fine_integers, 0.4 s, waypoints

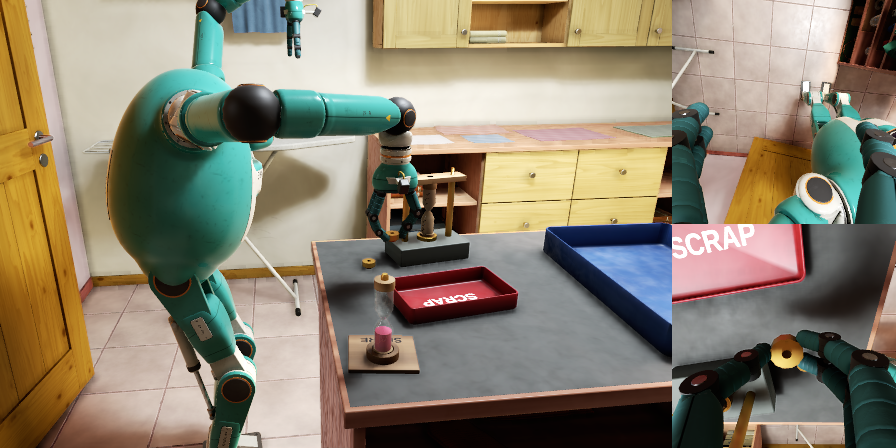R 408 -419 971, 0 0 -100, -100 0 0, 20, tips 0 -18 145, 12 19 146, -12 19 146. L 289 331 1297, 0 0 -100, 0 -100 0, 126, tips 0 75 145, 12 -74 147, -12 -74 147. Base. Camera 127 -1403 1355, 15 93 -34, 99 -16 -1
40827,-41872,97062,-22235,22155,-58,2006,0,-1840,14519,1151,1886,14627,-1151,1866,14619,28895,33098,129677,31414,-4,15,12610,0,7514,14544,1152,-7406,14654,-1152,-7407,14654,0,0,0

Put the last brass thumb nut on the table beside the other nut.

40049,-42599,89241,-21885,22499,-57,523,0,-630,14055,1152,977,14370,-1151,914,14290,28906,33075,129697,31423,-5,13,12610,0,7514,14544,1152,-7406,14654,-1151,-7407,14654,-2,3,0
